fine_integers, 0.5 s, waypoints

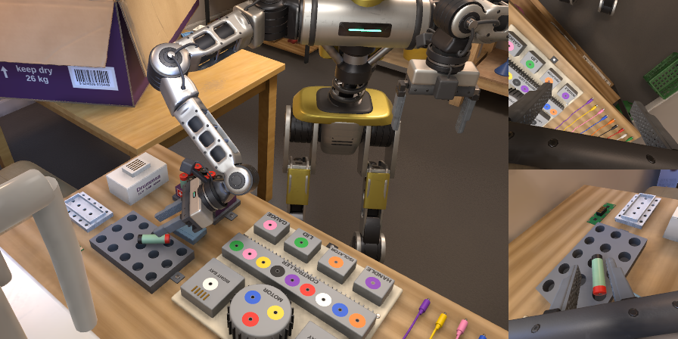R 461 -428 83, 14 -83 -53, -99 -17 1, 36. L 391 99 322, 0 0 -100, 0 100 0, 110. Base. Camera 1165 -178 797, -79 -5 -62, -8 100 1
46103,-42793,8323,17700,-14818,9711,3604,39148,9903,32204,-27,31411,-3,11000,0,0,0

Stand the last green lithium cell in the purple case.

46014,-42666,6913,16727,-15129,9687,3604,39153,9898,32206,-27,31416,-6,11000,0,3,3
